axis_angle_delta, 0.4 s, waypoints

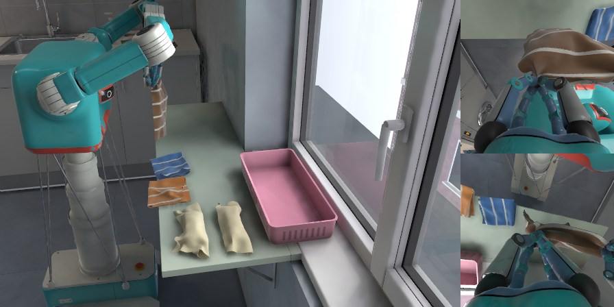R 298 13 283, -15 7 -99, 48 88 -1, 0, tips 0 -4 123, 4 0 127, 0 6 127, -10 0 127. L 292 168 282, -16 -7 -98, 73 -68 -8, 3, tips 0 9 123, 8 0 123, 0 -7 123, -9 0 123. Base. Camera 376 -1494 768, 12 88 -47, 99 -15 -1

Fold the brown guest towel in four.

right position: -3.9 -0.3 -1.8; rotation: 0.19 0.98 -0.10 0.5; thumb: 0.0 2.6 -2.2; index: -4.6 0.0 -4.2; middle: 0.0 -4.4 -4.2; ring: 4.4 0.0 -4.2
left position: -3.9 0.1 -1.7; rotation: -0.20 0.98 -0.02 0.4; gripper: 0.0; thumb: 0.0 -2.8 -2.1; index: -3.6 0.0 -3.3; middle: 0.0 3.6 -3.5; ring: 3.6 0.0 -3.2
base: 0.0 0.0 0.0
